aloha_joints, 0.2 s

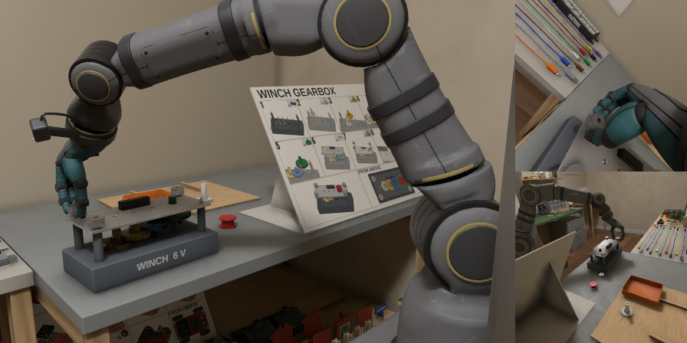R joints -41 20 -4 85 -27 49 52, 503 271 102, -3 1 -100, 100 -4 -3, 25, tips 12 21 104, 20 58 105, 6 59 105. Torso joints 387. Base. Camera -160 508 290, 73 -65 -20, -67 -75 -1
[-0.711, 0.352, -0.076, 1.488, -0.463, 0.857, 0.916, 0.31, 0.012, 0.021, 0.104, 0.020, 0.058, 0.105, 0.006, 0.059, 0.105, 0.387, 0.000, 0.000, 0.000]

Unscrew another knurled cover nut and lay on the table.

[-0.870, 0.599, -0.204, 1.132, -0.532, 1.350, 1.519, 0.24, 0.012, 0.025, 0.104, 0.020, 0.055, 0.105, 0.006, 0.060, 0.105, 0.387, 0.000, 0.000, 0.000]
